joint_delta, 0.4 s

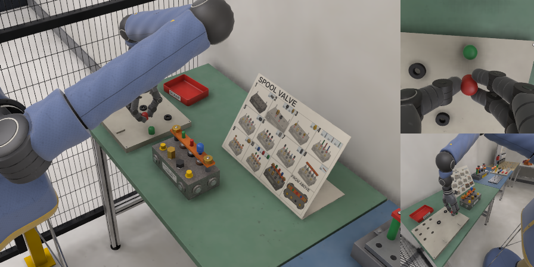R joints 112 13 -115 114 -64 12 16, 634 62 61, 0 0 -100, -99 12 0, 12, tips 0 -18 176, 15 16 178, -15 16 178. Torso joints 671. Base. Camera -191 -1191 1174, 51 59 -63, 75 -66 0

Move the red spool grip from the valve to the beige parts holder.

R497500499500501497500488t500513495i500491497m500489496 B500500500
